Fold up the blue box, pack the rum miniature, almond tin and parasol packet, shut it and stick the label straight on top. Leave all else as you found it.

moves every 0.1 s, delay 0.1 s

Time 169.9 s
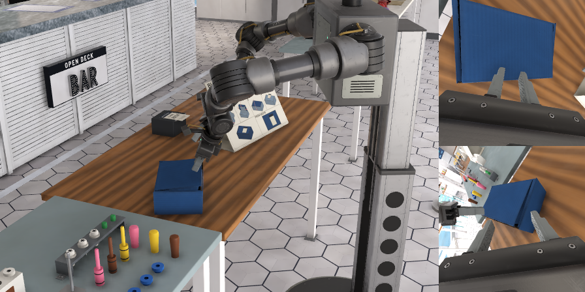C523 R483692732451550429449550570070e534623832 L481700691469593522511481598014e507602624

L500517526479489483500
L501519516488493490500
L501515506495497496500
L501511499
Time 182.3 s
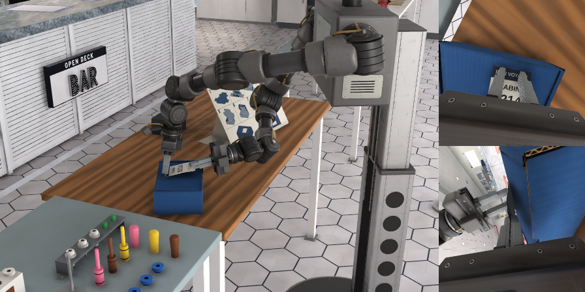C523 R476705699406515468516599500000e546672778 L455710698483599500499500600026e512613666

L499505500
hold
hold
R507499502
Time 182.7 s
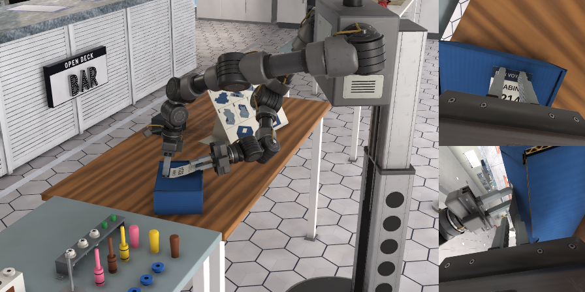C523 R476704699406515468516599500012e546672778 L455710698482598500499500600025e512614666

R520497506
R526493518500500500517e519508521 L500501500
R519486534e520504537 L502496500
R513482546500500500519e519498549 L509494500
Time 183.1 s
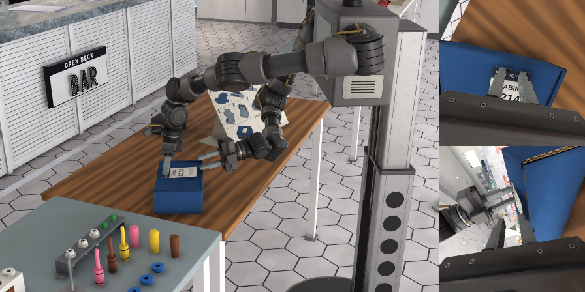C523 R485701706407515468516599500029e552674787 L455709698483598500499500600026e511613665

R511479549e518492551 L520495500
R511479549500500501517e515487550 L522501500
R511479549e511482549 L513508499
R508485538 L504510500
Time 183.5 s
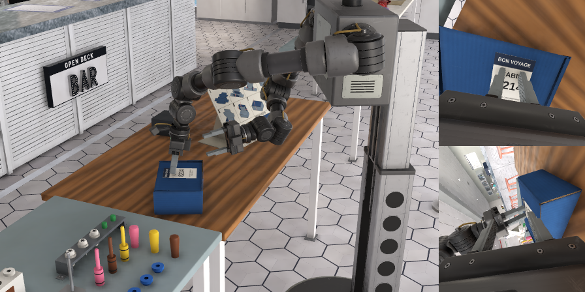C523 R490693727407515468516599500060e558669808 L462710698482598500499500600026e509610658

R503492520
L501501501
L502495500
L509493500
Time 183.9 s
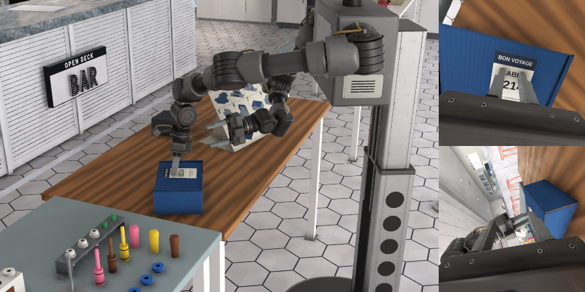C523 R490691732406515468516599500060e559667813 L462709698482598500499500600026e509610658

L520495500
L521502501
R501500500 L511508500
L503510500
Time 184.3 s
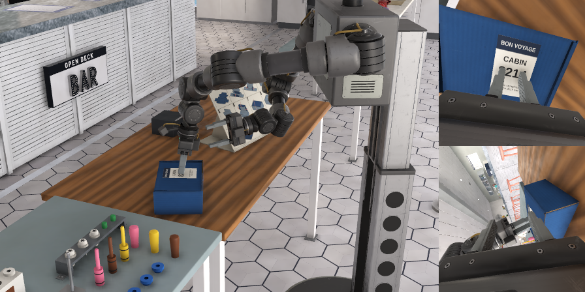C523 R491691732406514468515599500060e560667813 L469710698482598500499500600026e508609654

L500506500
L501501500
L502495500
L509492500
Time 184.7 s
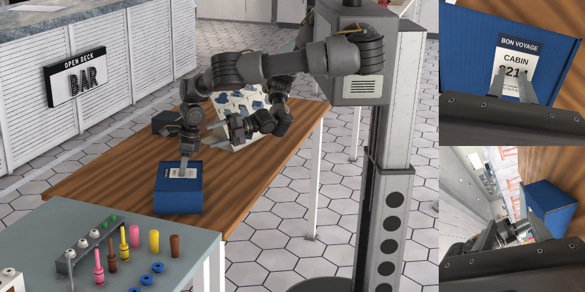C523 R491691732406515468515599500060e560667813 L470710698482598500499500600026e508609653

L520494500
L522502500
L513510500
L503512500
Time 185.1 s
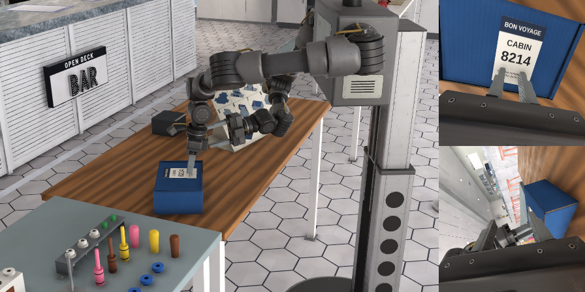C523 R491691732406514468515599500060e560667813 L477710698482598500499500600026e507609650

hold
L500493497501500501507e497491495
L500472490502500503500
L501455477504501507526
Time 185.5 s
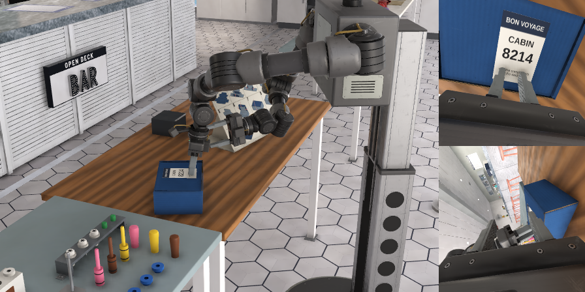C523 R490691732406515468516599500060e560667813 L477706697480598501499499600026e506605647

L504453463507503511500
L507458454509503514529
L507460451510503515500
L505469462508502512500
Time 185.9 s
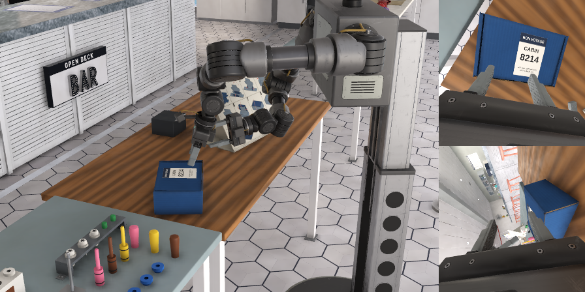C523 R491691732406514468515599500060e560667813 L479688679463592513504488599070e507593617

L502484481504501506500
hold
hold
hold
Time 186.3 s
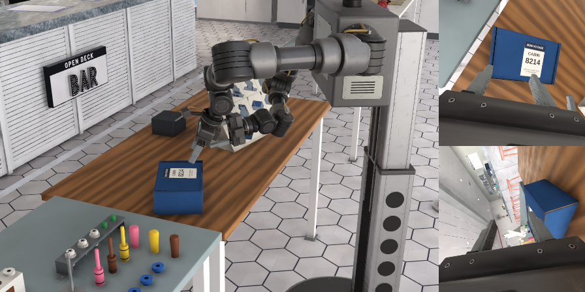C523 R491691732406515468515599500060e560667813 L479683675458589517506484599070e510591609

L500500499
hold
L500500497
hold
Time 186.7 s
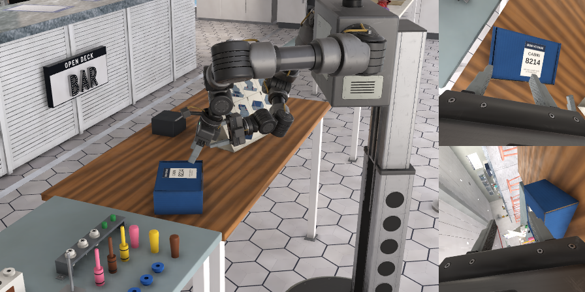C523 R491691732406515468515599500060e560667813 L479683674458589517506484599070e510591608

hold
hold
hold
hold
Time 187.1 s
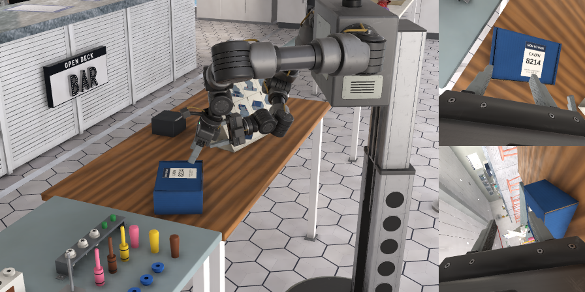C523 R491691732406515468515599500060e560667813 L479684674458589517506484599070e510591608

hold
hold
hold
hold
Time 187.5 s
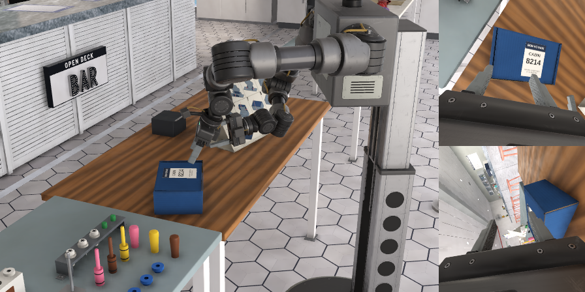C523 R491691732406515468515599500060e560667813 L479684674458589517506484599070e510591608

hold
hold
hold
hold
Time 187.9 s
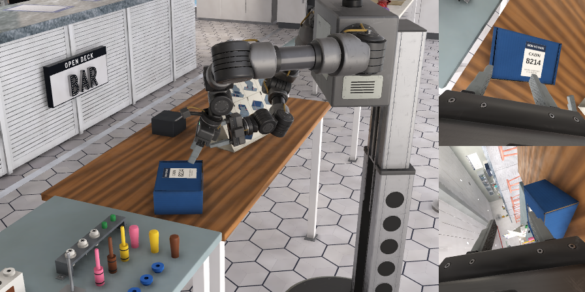C523 R491691732406515468515599500060e560667813 L479684674458589517506484599070e510591608

done
